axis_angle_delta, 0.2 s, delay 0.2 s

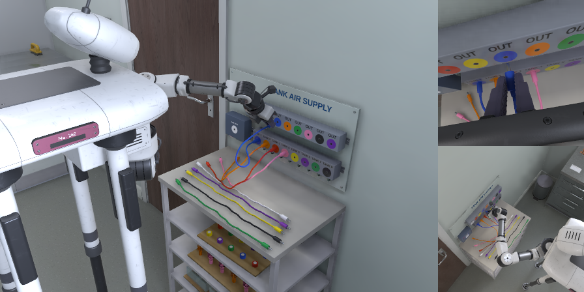R 828 -11 271, 67 1 -74, 1 -100 -1, 13. Base. Camera -256 -932 924, 59 66 -47, 75 -66 0

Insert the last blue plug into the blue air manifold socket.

position: 0.8 0.3 -0.1; rotation: -0.46 0.67 -0.58 0.9; gripper: 0.0
base: 0.0 0.0 0.0
